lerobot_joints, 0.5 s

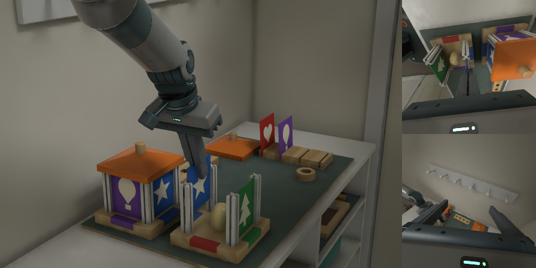R joints 68 25 -33 140 -122 100 43, 550 -36 623, 65 57 -50, 66 -75 0, 128. L joints 80 65 -119 114 73 -36 -13, 490 308 145, 15 -35 -92, 92 40 0, 2. Torso joints 874. Camera -307 895 577, 76 -56 -34, -60 -80 -1
{"right_j1.pos": 67.7, "right_j2.pos": 24.9, "right_j3.pos": -32.8, "right_j4.pos": 139.7, "right_j5.pos": -122.1, "right_j6.pos": 100.3, "right_j7.pos": 43.4, "right_grip.pos": 100, "left_j1.pos": 79.7, "left_j2.pos": 64.7, "left_j3.pos": -119.2, "left_j4.pos": 114.2, "left_j5.pos": 73.3, "left_j6.pos": -35.7, "left_j7.pos": -13.3, "left_grip.pos": 2, "t1.pos": 874.5}

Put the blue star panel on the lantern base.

{"right_j1.pos": 67.5, "right_j2.pos": 24.9, "right_j3.pos": -32.8, "right_j4.pos": 139.8, "right_j5.pos": -122.3, "right_j6.pos": 100.2, "right_j7.pos": 43.3, "right_grip.pos": 100, "left_j1.pos": 75.9, "left_j2.pos": 62.6, "left_j3.pos": -119.6, "left_j4.pos": 110.8, "left_j5.pos": 70.8, "left_j6.pos": -32.2, "left_j7.pos": -12.6, "left_grip.pos": 0, "t1.pos": 875.8}
